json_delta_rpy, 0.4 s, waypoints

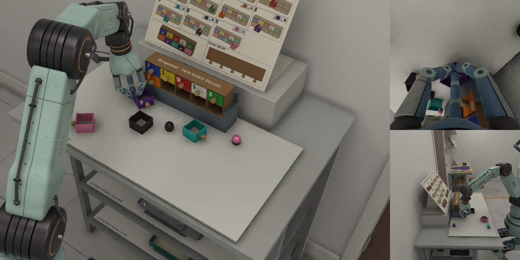R 480 200 841, 7 -14 -99, 99 -12 9, 0, tips 0 -8 146, 7 4 146, -7 4 147. Base. Camera -250 -589 1732, 57 43 -70, 63 -78 3

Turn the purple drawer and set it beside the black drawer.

{"arm": {"position": {"x": -0.1, "y": 0.1, "z": 16.0}, "rotation": {"roll": 0.0, "pitch": 0.0, "yaw": -0.2}, "thumb": {"thumb_x": 0.0, "thumb_y": 6.3, "thumb_z": -2.9}, "index": {"index_x": -6.6, "index_y": -3.9, "index_z": -3.7}, "middle": {"middle_x": 10.0, "middle_y": -5.0, "middle_z": -5.9}}, "base": {"forward": -0.1, "left": 0.0, "turn_left": 0.0}}
